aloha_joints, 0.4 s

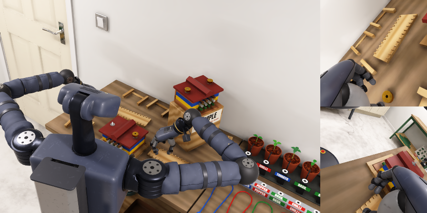R joints 90 69 -86 121 121 -70 -53, 379 -195 93, 0 0 -100, -19 98 0, 36, tips 15 21 124, 24 72 125, 6 72 125, -10 40 66, -22 39 60. L joints 99 56 -103 92 98 -47 -5, 605 247 68, 0 0 -100, -77 63 0, 23, tips 15 -21 125, 15 -74 126, 6 -43 74, -10 -40 66, -22 -39 60. Torso joints 618. Base. Camera -672 -394 1153, 78 17 -61, 26 -96 7
[1.723, 0.972, -1.799, 1.605, 1.708, -0.823, -0.092, 0.24, 0.015, -0.021, 0.125, 0.015, -0.074, 0.126, 0.006, -0.043, 0.074, -0.010, -0.040, 0.066, -0.022, -0.039, 0.060, 1.565, 1.207, -1.497, 2.111, 2.110, -1.217, -0.933, 0.37, 0.015, 0.021, 0.124, 0.024, 0.072, 0.125, 0.006, 0.072, 0.125, -0.010, 0.040, 0.066, -0.022, 0.039, 0.060, 0.618, 0.000, 0.000, 0.000]

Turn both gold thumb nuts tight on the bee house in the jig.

[1.723, 0.972, -1.799, 1.605, 1.706, -0.825, -0.090, 0.34, 0.015, -0.011, 0.126, 0.016, -0.085, 0.127, 0.006, -0.042, 0.088, -0.010, -0.040, 0.066, -0.021, -0.039, 0.060, 1.565, 1.207, -1.497, 2.111, 2.110, -1.217, -0.933, 0.38, 0.015, 0.021, 0.124, 0.024, 0.072, 0.125, 0.006, 0.073, 0.126, -0.010, 0.040, 0.066, -0.021, 0.040, 0.059, 0.618, 0.000, 0.000, 0.000]
